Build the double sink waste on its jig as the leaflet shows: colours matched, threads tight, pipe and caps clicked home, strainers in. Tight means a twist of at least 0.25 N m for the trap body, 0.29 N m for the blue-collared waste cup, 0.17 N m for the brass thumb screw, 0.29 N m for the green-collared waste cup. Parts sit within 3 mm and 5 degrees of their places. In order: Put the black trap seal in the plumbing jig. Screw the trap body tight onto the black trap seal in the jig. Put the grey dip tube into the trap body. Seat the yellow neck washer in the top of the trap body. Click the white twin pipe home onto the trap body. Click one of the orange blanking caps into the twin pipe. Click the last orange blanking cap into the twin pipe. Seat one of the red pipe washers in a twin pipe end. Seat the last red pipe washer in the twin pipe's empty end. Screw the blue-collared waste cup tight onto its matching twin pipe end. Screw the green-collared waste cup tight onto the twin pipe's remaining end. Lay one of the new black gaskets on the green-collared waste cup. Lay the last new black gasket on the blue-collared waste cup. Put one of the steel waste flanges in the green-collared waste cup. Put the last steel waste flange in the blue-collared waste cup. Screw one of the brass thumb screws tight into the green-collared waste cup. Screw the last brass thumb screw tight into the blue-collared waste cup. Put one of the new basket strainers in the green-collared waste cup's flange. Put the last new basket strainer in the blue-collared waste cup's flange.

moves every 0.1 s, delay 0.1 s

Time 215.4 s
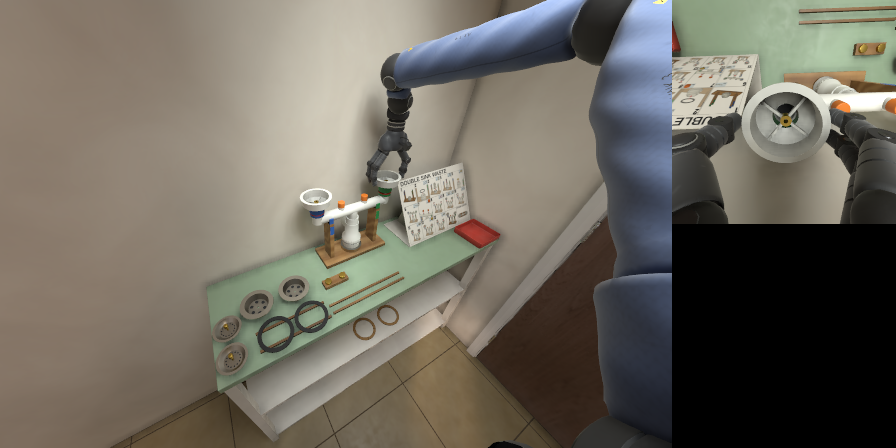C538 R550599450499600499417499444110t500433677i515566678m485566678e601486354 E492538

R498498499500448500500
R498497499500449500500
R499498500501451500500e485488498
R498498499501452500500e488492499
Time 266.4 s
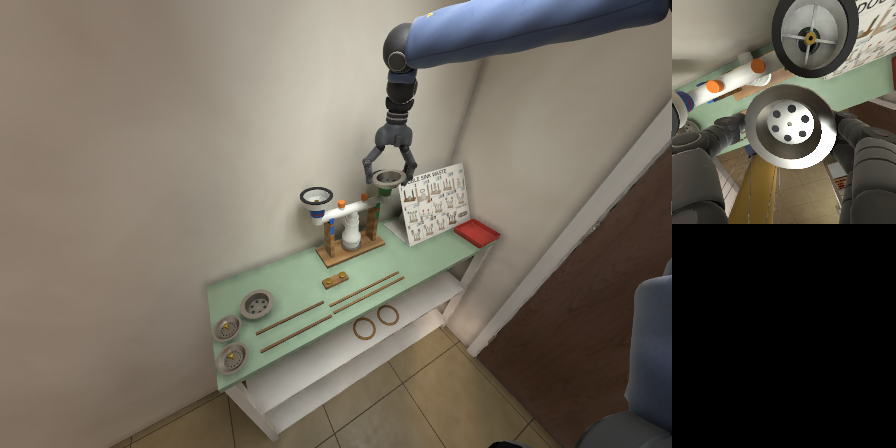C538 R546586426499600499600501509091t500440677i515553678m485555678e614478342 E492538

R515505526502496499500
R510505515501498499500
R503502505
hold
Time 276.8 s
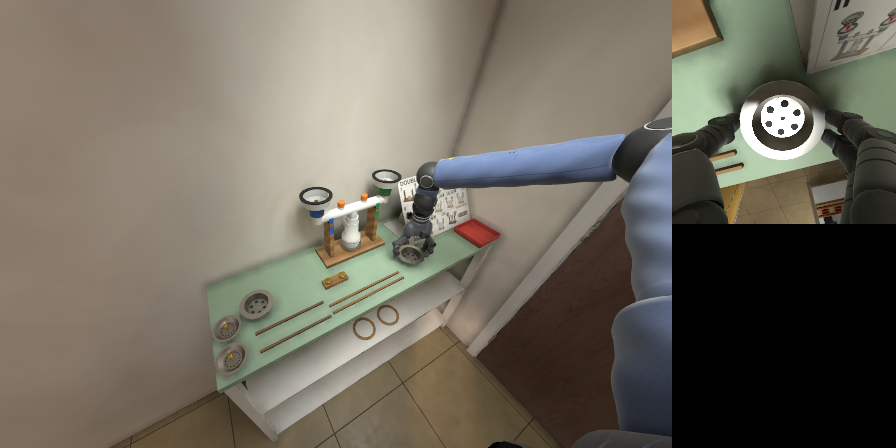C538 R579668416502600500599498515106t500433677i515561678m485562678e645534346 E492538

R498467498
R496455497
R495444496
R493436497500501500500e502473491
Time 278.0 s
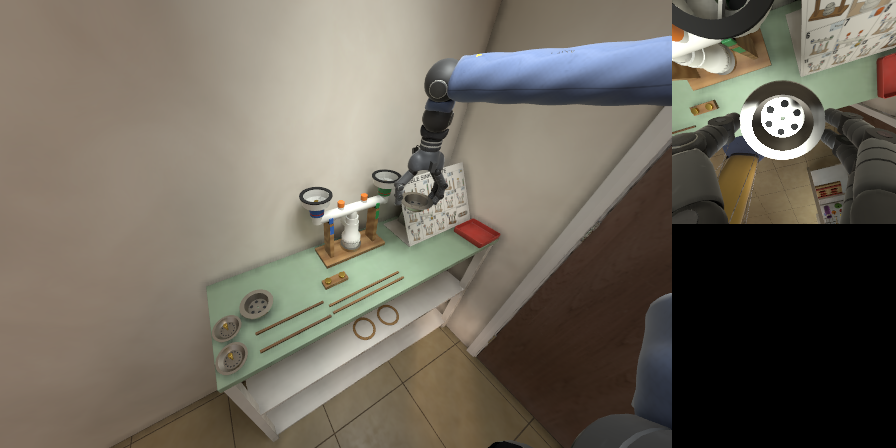C538 R569599418501600500599499515106t500433677i515561678m485562678e639498337 E492538

R482462514e466456500
R482470516e469472506
R481479518e471484510
R480489520500501500500e468485511
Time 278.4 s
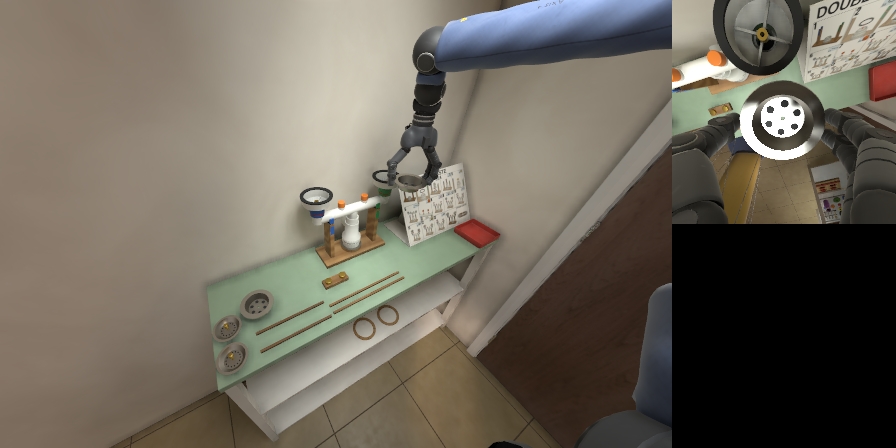C538 R562586426501600500599499515106t500433677i515561678m485562678e626483339 E492538

R478496522e466489514
R479500520e472498516
R481504517e479506516
R487504511e486507512
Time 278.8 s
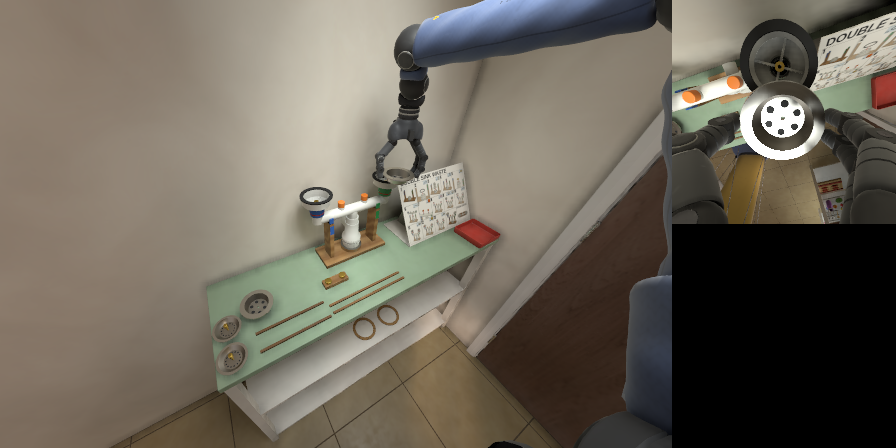C538 R553587434501600499599499514106t500433677i515561678m485562678e613480344 E492538

R495501504e495505506
R499499499e500503502
hold
hold
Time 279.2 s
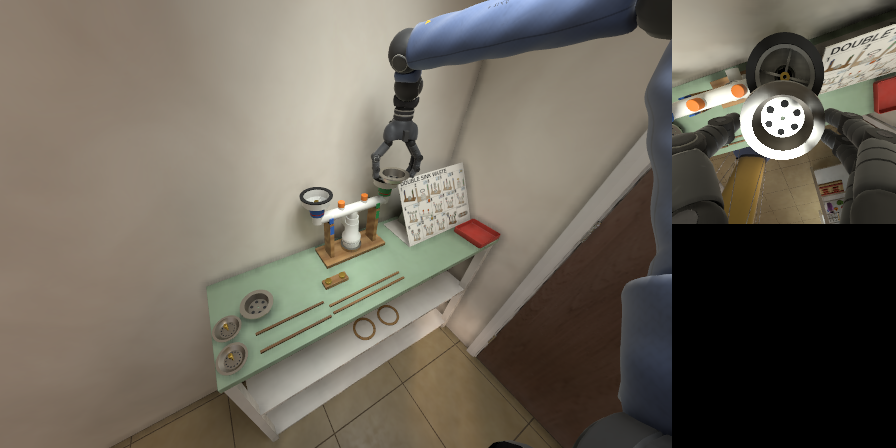C538 R552587436501600500599499514106t500433677i515561678m485562678e612481345 E492538

hold
hold
hold
hold
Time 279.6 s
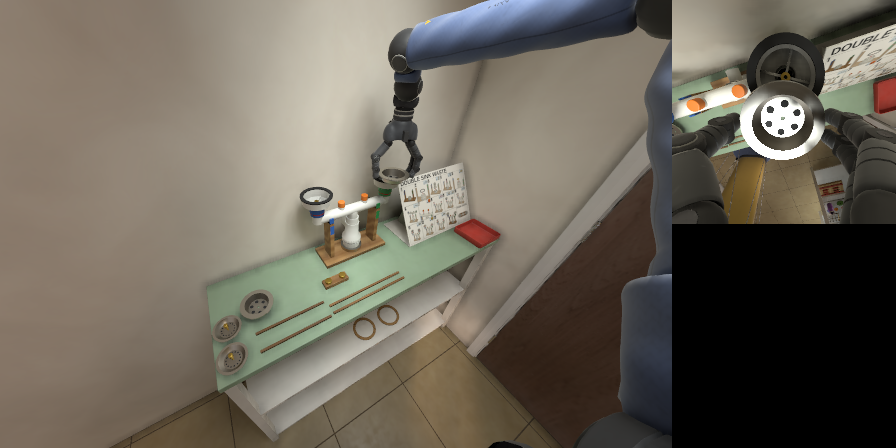C538 R552588436501600500599499514106t500433677i515561678m485562678e612481345 E492538

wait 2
R497498511
R495499524501500500500
R494500529
R495501526501500499500
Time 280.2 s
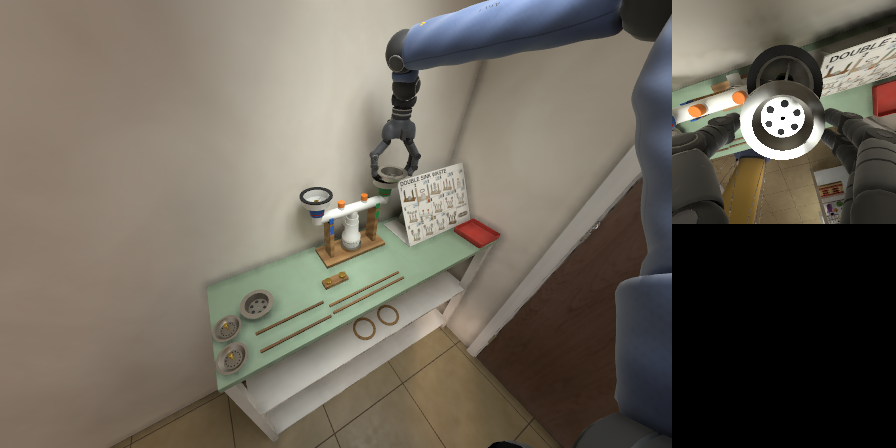C538 R551588443501600500599499514106t500433677i515561678m485562678e605482350 E492538

R497504517
R498507509502500499500
R500511503
R500513500
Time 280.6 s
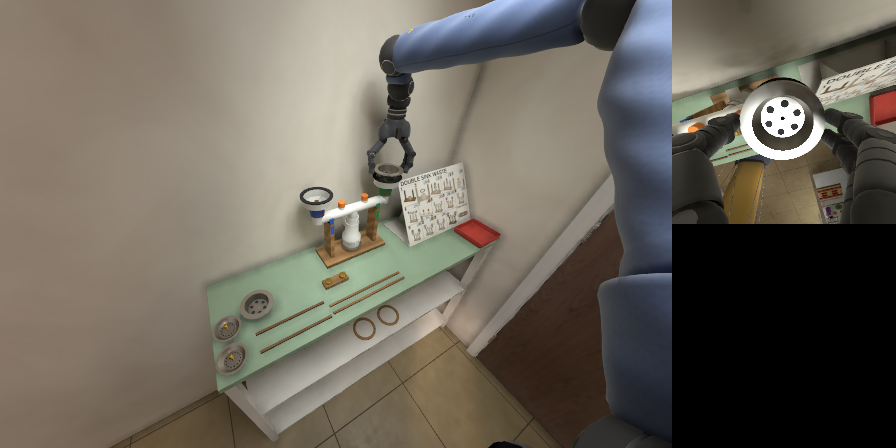C538 R550591450502600501599498514106t500433677i515561678m485562678e601485352 E492538

R499508498
hold
R498498498
hold
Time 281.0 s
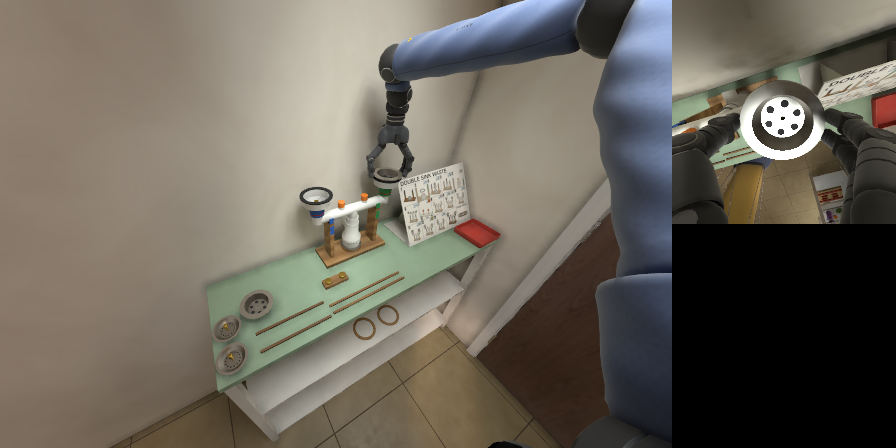C538 R550594450502600502599498514106t500433677i515561678m485562678e602486353 E492538

R499498499
hold
Rt500505500i500497500m500496500
Rt500501500i500500501m500500501
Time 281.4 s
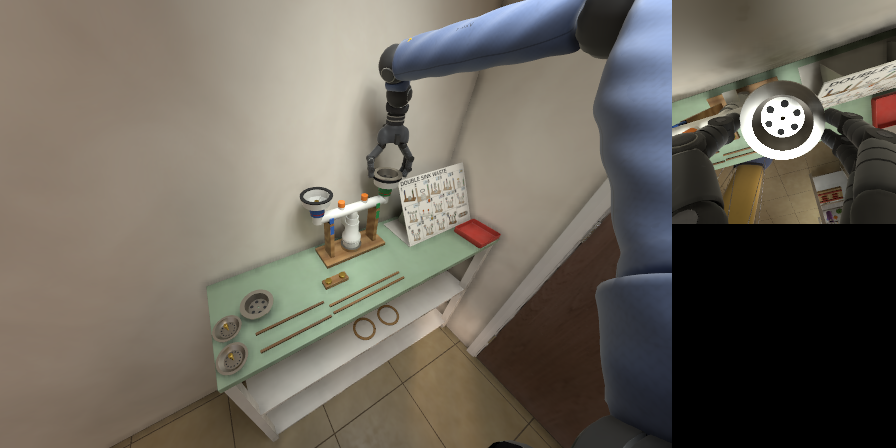C538 R550594450502600502599498514106t500433676i515561678m485562678e602486353 E492538

Rt500499500i500502500m500502500
Rt500497500i500503500m500503500
Rt500496500i500503500m500503500
Rt500493500i500508500m500507500
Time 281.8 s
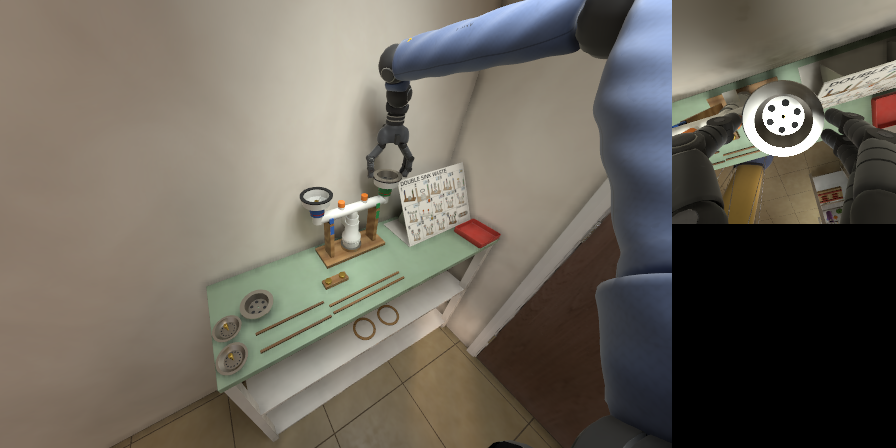C538 R550594450502600502599498514112t500430676i515564678m485565678e602486353 E492538

Rt500496500m500507500
hold
Rt500501500
hold
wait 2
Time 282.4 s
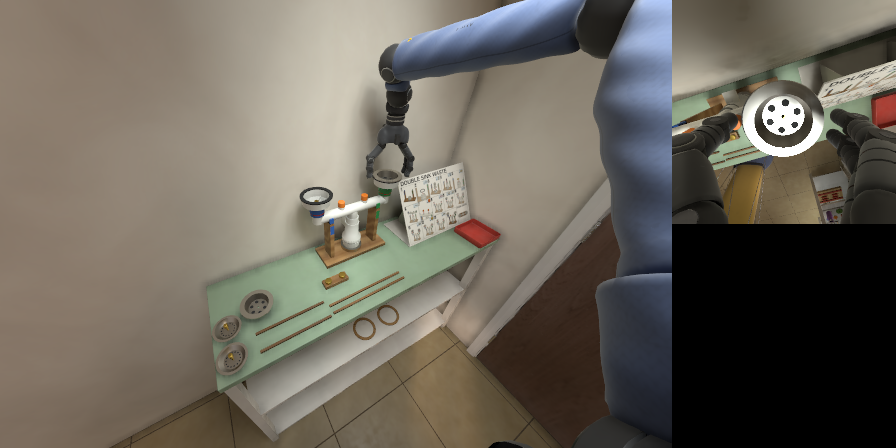C538 R550594450502600502599498514121t500427676i515571678m485571678e602486353 E492538

R499491497
R498483493
R494482481500501500500
R489487466500503500500
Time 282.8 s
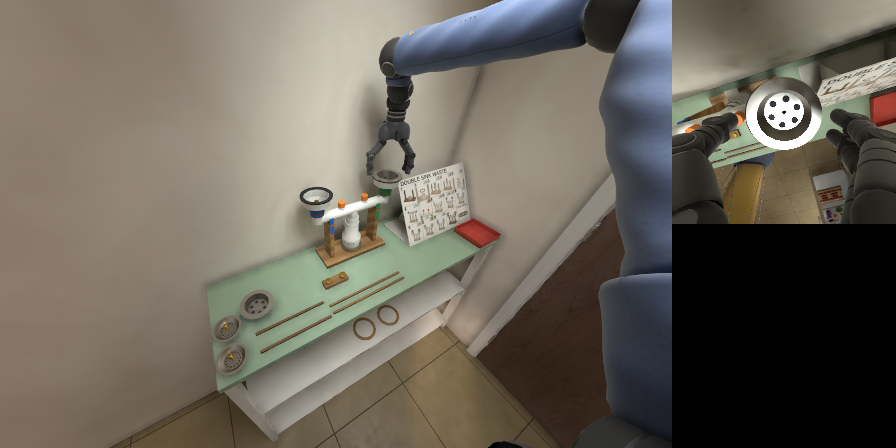C538 R549590447502600502599498513121t500427676i515571678m485571678e604483350 E492538

R483490452500505500500e519492486
R478492443499507501500e520492485
R472495440499508501500
R468500441499510501500
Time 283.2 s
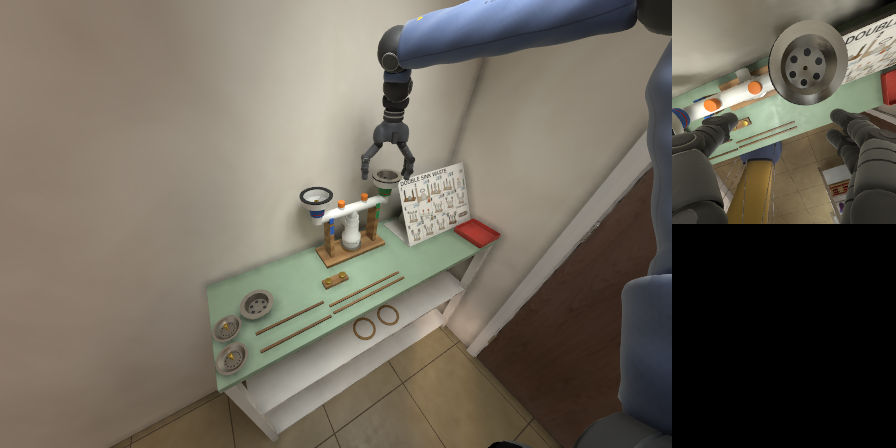C538 R540587425501600503600498504121t500427676i515571678m485571678e613479344 E492538

R466505445498511500500
R465510448498511500500
R462514452498512501500e496506506
R459518455499513501500e490507510
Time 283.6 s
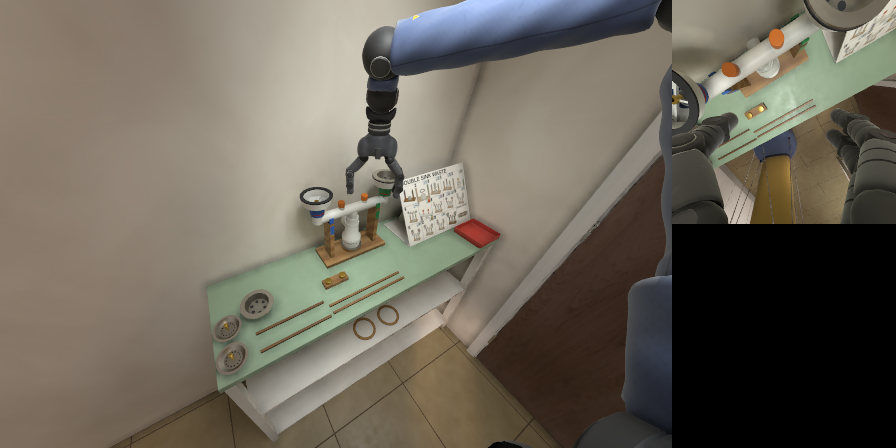C538 R526591402502600502599498486121t500427676i515571678m485571678e614480343 E492538

R456522457499514501500e484511516
R454526460498515501500e479514520
R452529465498516501500e473516523
R451532469499516501500e468519525
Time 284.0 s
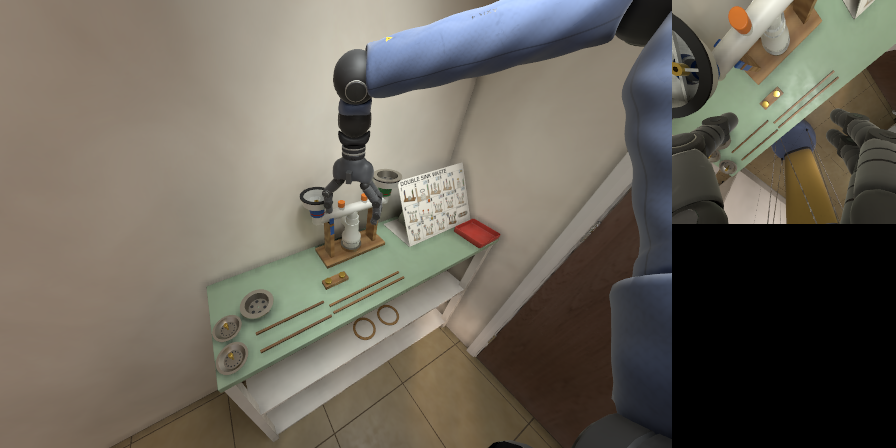C538 R507601386502600501594499465121t500427676i515571678m485571678e604484351 E492538

R450534472499516501500e464521526
R449536474499516501500e460524527
R449537477499516501500e457526526
R449538479500517501500e455529525
